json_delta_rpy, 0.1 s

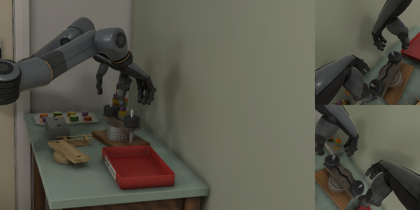R 725 -61 961, -1 0 -100, 85 52 -1, 61, tips 17 8 124, 27 86 125, 6 86 125, -16 86 121. L 678 73 964, 0 -1 -100, -100 5 0, 62, tips 17 -8 124, 27 -86 125, 6 -86 125, -16 -86 121. Camera 475 -1632 1344, 20 95 -24, 98 -19 5

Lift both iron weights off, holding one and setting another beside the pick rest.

{"right": {"position": {"x": 1.3, "y": 2.5, "z": 0.1}, "rotation": {"roll": 0.1, "pitch": -0.1, "yaw": 0.3}}, "left": {"position": {"x": 0.9, "y": 2.2, "z": -0.3}, "rotation": {"roll": 0.0, "pitch": 0.0, "yaw": 0.4}, "grip": 0.65}}
